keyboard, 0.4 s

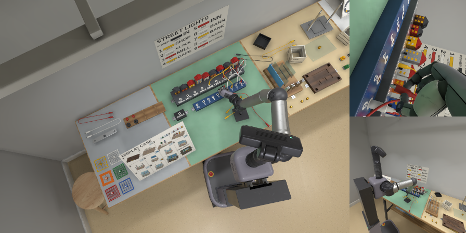R 180 1616 642, 0 56 83, -97 -21 15, 2, tips 13 28 90, 16 45 92, 6 39 52, -8 37 46. Base. Camera 1687, -9 96 27, 100 9 0

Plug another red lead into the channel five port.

> a2 f4 w1 j1 x1
